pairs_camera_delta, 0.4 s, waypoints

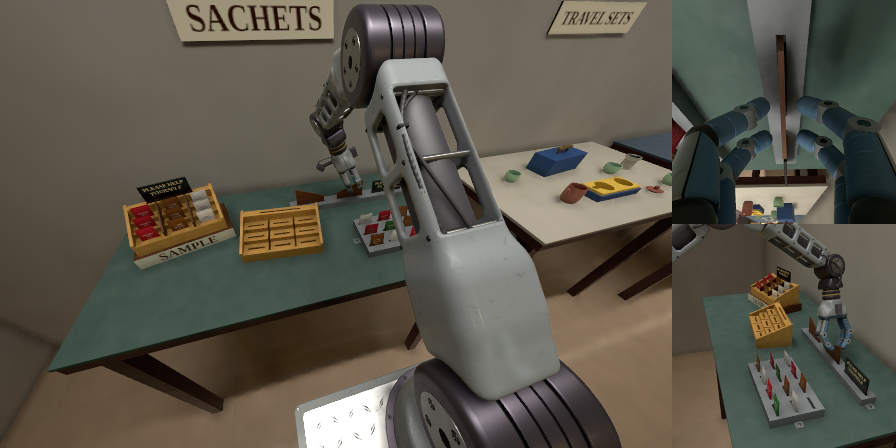R 61 -145 827, 35 62 70, -26 -65 71, 24, tips 18 -20 146, 18 20 147, -18 20 147, -18 -20 147. Camera 527, 0 -74 -68

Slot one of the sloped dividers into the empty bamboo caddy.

position x=+0 y=+4 z=+3 rotation rx=+0.0 ry=-0.1 rz=+0.0 grip=-2 thumb thumb_x=+0 thumb_y=+1 thumb_z=+0 index index_x=+0 index_y=-2 index_z=+0 middle middle_x=+0 middle_y=-2 middle_z=+0 ring ring_x=+0 ring_y=+2 ring_z=+0
